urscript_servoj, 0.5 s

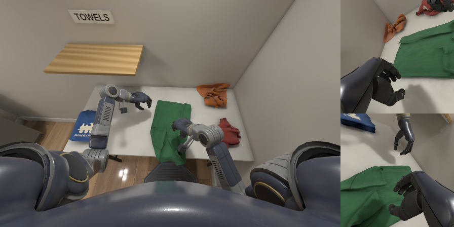R joints -20 -18 -3 127 12 -70 -12, 316 -41 112, 1 10 -99, 80 59 7, 32, tips 15 23 124, 21 70 126, 4 70 125, -13 71 122, -28 73 109. L joints 43 28 -45 83 57 -81 -61, 495 158 87, 4 -10 -99, -42 90 -11, 26, tips 15 -28 123, 21 -68 125, 4 -69 125, -12 -70 121, -27 -72 110. Torso joints 630. Base. Head 0 60. Camera 99 0 695, 50 0 -87, 0 -100 0
servoj([-0.3553, -0.3167, -0.0569, 2.2215, 0.2066, -1.2190, -0.2136]) # right
rq_move(170) # right
set_thumb([0.015, 0.023, 0.124]) # right
set_index([0.021, 0.070, 0.126]) # right
set_middle([0.004, 0.070, 0.125]) # right
set_ring([-0.013, 0.071, 0.122]) # right
set_little([-0.028, 0.073, 0.109]) # right
servoj([0.7530, 0.4812, -0.7846, 1.4473, 1.0003, -1.4160, -1.0602]) # left
rq_move(187) # left
set_thumb([0.015, -0.028, 0.123]) # left
set_index([0.021, -0.068, 0.125]) # left
set_middle([0.004, -0.069, 0.125]) # left
set_ring([-0.012, -0.070, 0.121]) # left
set_little([-0.027, -0.072, 0.110]) # left
set_torso([0.630])
set_base([0.000, 0.000, 0.0000])
set_head([-0.0015, 1.0456])

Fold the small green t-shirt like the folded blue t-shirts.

servoj([-0.4415, -0.0677, -0.1187, 2.0295, 0.2505, -1.3493, -0.3851]) # right
set_thumb([0.015, 0.024, 0.124]) # right
set_ring([-0.013, 0.071, 0.121]) # right
set_little([-0.027, 0.072, 0.110]) # right
servoj([0.7065, 0.4485, -0.7839, 1.3505, 1.0451, -1.3209, -1.1702]) # left
rq_move(176) # left
set_thumb([0.015, -0.024, 0.124]) # left
set_index([0.021, -0.069, 0.125]) # left
set_middle([0.004, -0.070, 0.125]) # left
set_little([-0.027, -0.071, 0.110]) # left
set_base([0.000, 0.000, -0.0001])
set_head([-0.0028, 1.0436])
